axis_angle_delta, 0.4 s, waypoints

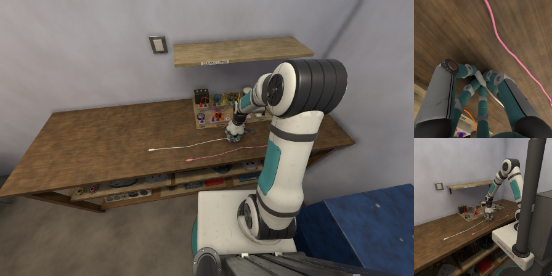R 512 8 17, 0 2 -100, -12 99 2, 26, tips 0 -33 145, 12 -4 149, 9 12 147, -9 12 147, -12 -3 149. Base. Camera 14 185 723, 58 -2 -81, -3 -100 0

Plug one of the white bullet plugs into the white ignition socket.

position: 0.0 0.1 0.3; rotation: 0.29 0.38 0.88 0.6; gripper: 2.3; thumb: 0.0 0.0 0.2; index: -0.8 0.1 -0.4; middle: -0.1 -0.1 -0.1; ring: 0.2 -0.1 -0.2; little: 0.9 0.1 -0.3
base: 0.0 0.1 0.0
